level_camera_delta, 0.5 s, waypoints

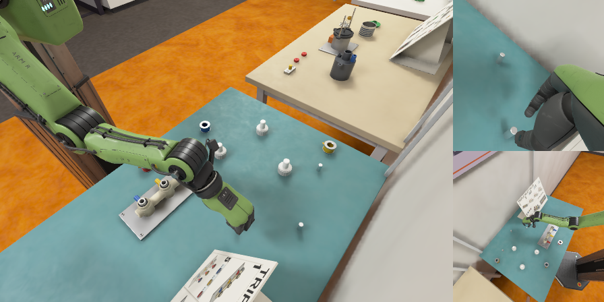R 4 571 244, 0 100 0, 84 0 -54, 12, tips 15 28 125, 15 67 126, 6 43 74, -10 40 66. Base. Camera 641, -3 77 63, 100 4 0

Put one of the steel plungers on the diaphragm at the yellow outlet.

R502541500500499500501t499500500i500500500m500500500r500500500 B500500500
